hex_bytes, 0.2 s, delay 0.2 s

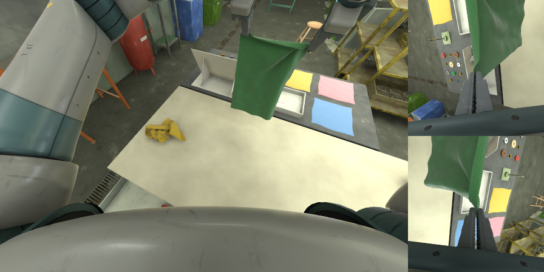R 358 221 487, 25 82 51, 36 -57 74, 4. L 153 218 589, 25 82 51, -36 57 -74, 3. Base. Head 0 58. Camera 1558, 0 85 53, 100 0 0

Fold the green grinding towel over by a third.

7F87DC9107B67FC7FDF9F7F68078E78547F9804FFF800800800800800
